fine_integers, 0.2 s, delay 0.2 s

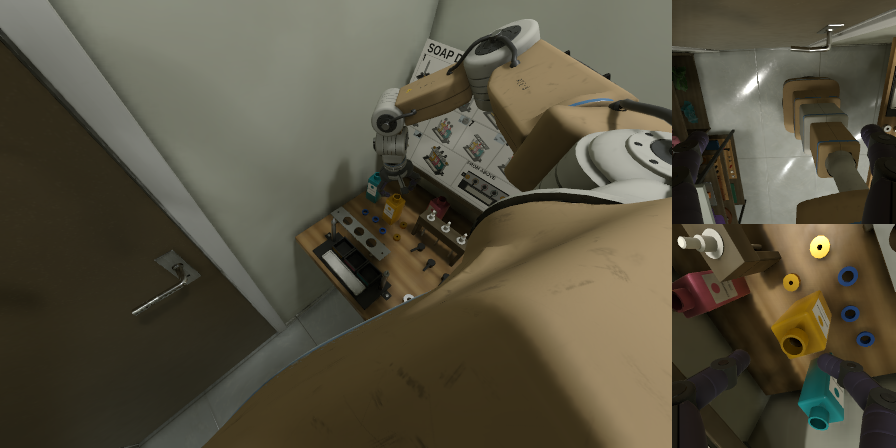R 349 -544 1006, -4 -35 -93, 53 79 -32, 57, tips 0 -37 146, 0 37 146. L 394 228 1414, 0 0 -100, 0 -100 0, 126, tips 0 75 146, 0 -74 147. Base. Head -40 55. Camera 71 -48 1582, 44 -37 -82, -64 -77 0
34886,-54358,100636,8467,29087,-5485,5728,0,-3726,14585,0,3663,14648,39363,22780,141412,-31412,4,39,12610,0,7455,14602,0,-7403,14656,0,0,0,-6974,9588

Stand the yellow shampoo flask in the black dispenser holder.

34775,-54581,99893,1644,31252,-2704,5730,0,-3803,14569,0,3661,14654,39341,22730,141427,-31412,1,44,12610,0,7455,14602,0,-7403,14656,13,-2,0,-6972,9586
